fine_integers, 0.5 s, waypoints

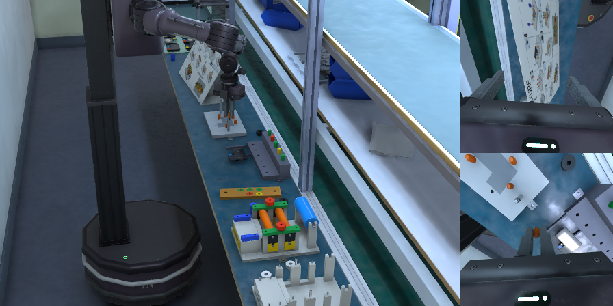R 360 -180 122, 0 0 -100, 77 -64 0, 11. L 391 347 316, 0 0 -100, -100 9 0, 110. Base. Camera -98 -2500 1238, 17 86 -48, 98 -20 0
36011,-18022,12215,28466,13276,-3,1099,39123,34731,31641,-21245,23140,40,11000,0,0,0

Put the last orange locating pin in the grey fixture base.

33136,-7504,8223,28393,13435,-7,0,39103,34839,31584,-21254,23144,29,11000,-2,-13,3
